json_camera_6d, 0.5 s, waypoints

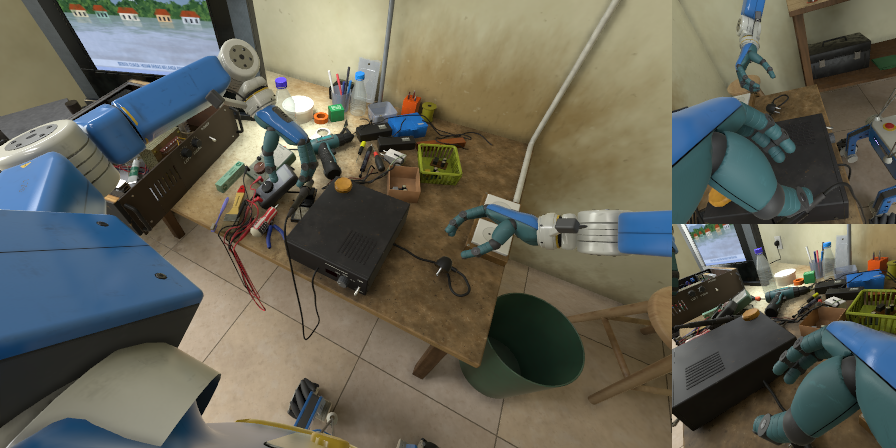R 251 35 619, -78 53 33, -19 -72 67, 47, tips 15 16 125, 24 77 126, 7 78 125. L -98 -93 623, -7 90 43, -98 -14 12, 40, tips 15 -19 124, 24 -75 126, 7 -74 126. Base. Camera 1212, 0 -63 -78
{"right": {"position": [0.251, 0.035, 0.619], "rotation": [-0.591, -0.461, -0.662, -0.195, -0.715, 0.671], "gripper": 0.047, "thumb": [0.015, 0.016, 0.125], "index": [0.024, 0.077, 0.126], "middle": [0.007, 0.078, 0.125]}, "left": {"position": [-0.098, -0.093, 0.623], "rotation": [-0.171, 0.415, -0.894, -0.983, -0.139, 0.123], "gripper": 0.040, "thumb": [0.015, -0.019, 0.124], "index": [0.024, -0.075, 0.126], "middle": [0.007, -0.074, 0.126]}, "base": [0.000, 0.000, 0.000]}

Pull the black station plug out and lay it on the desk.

{"done": true}
